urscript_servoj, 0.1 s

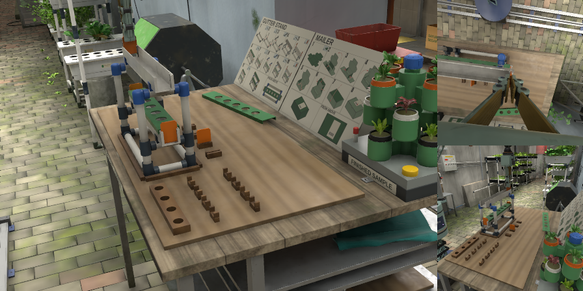R joints -24 30 89 0 61 24, 754 326 335, 0 0 -100, 0 100 0, 3. Torso joints 153. Base. Camera 476 -1287 628, 29 87 -39, 93 -35 -7
servoj([-0.4234, 0.5214, 1.5545, -0.0003, 1.0702, 0.4227])
rq_move(251)
set_torso([0.153])
set_base([0.000, 0.000, 0.0000])

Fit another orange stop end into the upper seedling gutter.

servoj([-0.4234, 0.5241, 1.5608, -0.0003, 1.0603, 0.4227])
rq_move(255)
